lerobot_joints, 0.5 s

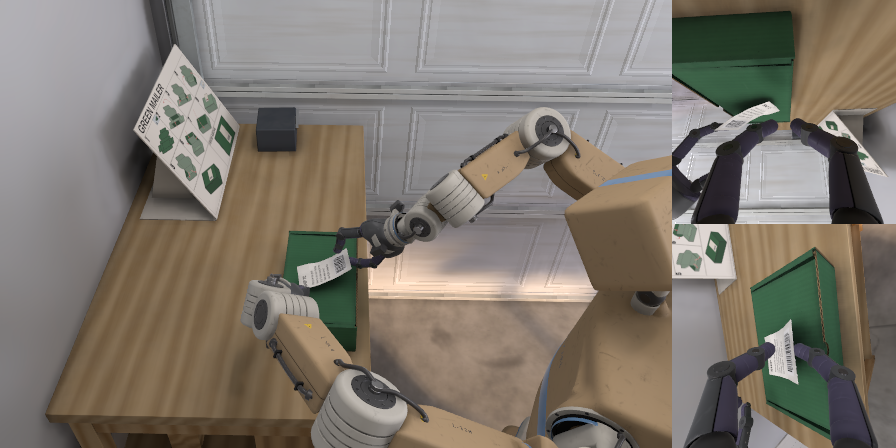R joints 126 -5 -111 82 -67 -8 -15, 557 -33 953, 68 3 -73, -71 -22 -67, 20, tips 0 -19 146, 0 18 147. L joints 121 27 -124 73 -21 32 11, 604 118 964, 36 -65 -67, 87 49 0, 14, tips 0 16 146, 0 -15 147. Torso joints 365. Base. Camera 120 724 1825, 39 -63 -67, -85 -53 1
{"right_j1.pos": 126.2, "right_j2.pos": -5.2, "right_j3.pos": -110.7, "right_j4.pos": 82.4, "right_j5.pos": -67.5, "right_j6.pos": -8.4, "right_j7.pos": -14.8, "right_grip.pos": 16, "right_thumb_x.pos": 0.0, "right_thumb_y.pos": -18.5, "right_thumb_z.pos": 146.1, "right_index_x.pos": 0.0, "right_index_y.pos": 18.4, "right_index_z.pos": 147.1, "left_j1.pos": 120.6, "left_j2.pos": 26.9, "left_j3.pos": -123.7, "left_j4.pos": 72.9, "left_j5.pos": -20.8, "left_j6.pos": 31.6, "left_j7.pos": 11.4, "left_grip.pos": 11, "left_thumb_x.pos": 0.0, "left_thumb_y.pos": 15.6, "left_thumb_z.pos": 145.9, "left_index_x.pos": 0.0, "left_index_y.pos": -14.6, "left_index_z.pos": 146.7, "t1.pos": 365.3, "forward.pos": 0.0, "left.pos": 0.0, "turn_left.pos": 0.0}

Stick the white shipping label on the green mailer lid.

{"right_j1.pos": 126.3, "right_j2.pos": -4.7, "right_j3.pos": -110.6, "right_j4.pos": 83.0, "right_j5.pos": -67.5, "right_j6.pos": -8.6, "right_j7.pos": -14.7, "right_grip.pos": 16, "right_thumb_x.pos": 0.0, "right_thumb_y.pos": -18.6, "right_thumb_z.pos": 146.6, "right_index_x.pos": 0.0, "right_index_y.pos": 17.4, "right_index_z.pos": 146.1, "left_j1.pos": 120.7, "left_j2.pos": 26.7, "left_j3.pos": -123.7, "left_j4.pos": 73.1, "left_j5.pos": -21.0, "left_j6.pos": 31.3, "left_j7.pos": 11.6, "left_grip.pos": 11, "left_thumb_x.pos": 0.0, "left_thumb_y.pos": 15.8, "left_thumb_z.pos": 145.9, "left_index_x.pos": 0.0, "left_index_y.pos": -14.6, "left_index_z.pos": 146.1, "t1.pos": 365.3, "forward.pos": 8.7, "left.pos": 98.0, "turn_left.pos": -9.4}
